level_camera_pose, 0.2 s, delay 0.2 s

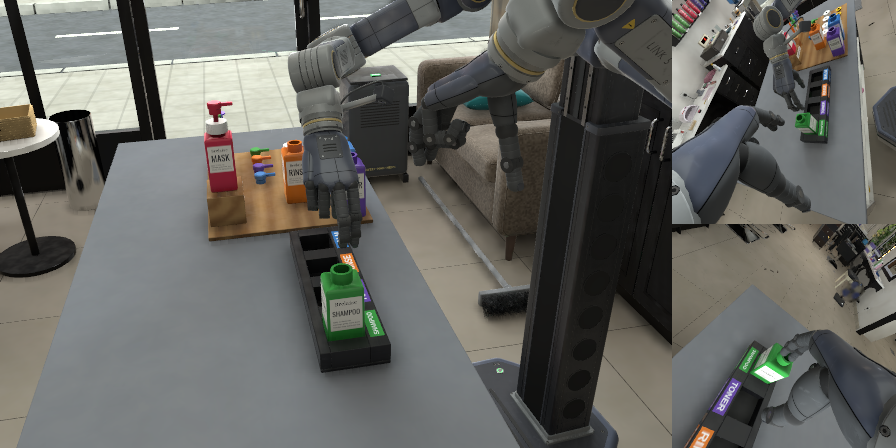R -5 452 858, -1 100 0, 19 0 -98, 77, tips 15 1 124, 24 93 126, 6 93 126, -10 41 61, -22 40 55. L 135 276 654, 0 100 0, 70 0 -72, 96, tips 15 12 123, 23 -106 124, 6 -106 125, -10 -40 66, -21 -39 60. Base. Camera 627, -2 46 89, 100 3 0
R499613464499600500519500402077t500500500i500500500m500500500r500500500l500500500 L534569414500600500570500428096t500500500i500500500m500500500r500500500l500500500 B500500500

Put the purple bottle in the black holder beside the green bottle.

R500613490500600500519500402078t500499500r500500503l501500503 Li499500500l501500500
